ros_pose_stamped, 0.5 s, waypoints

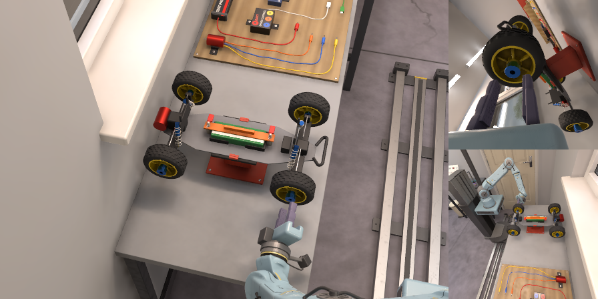R 494 -160 113, -2 -100 0, 45 -1 -89, 35. Base. Camera 473 459 1301, 14 -54 -83, -97 -23 -2
pose: {position: {x: 0.4944, y: -0.1599, z: 0.1131}, orientation: {x: 0.169, y: 0.686, z: -0.690, w: 0.159}}
gripper: {position: 0.0349}
base: {forward: 0.0000, left: 0.0000, turn_left: 0.000}

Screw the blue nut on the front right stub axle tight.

pose: {position: {x: 0.5190, y: -0.1310, z: 0.1338}, orientation: {x: 0.145, y: 0.797, z: -0.557, w: 0.182}}
gripper: {position: 0.0713}
base: {forward: -0.0001, left: -0.0001, turn_left: 0.000}
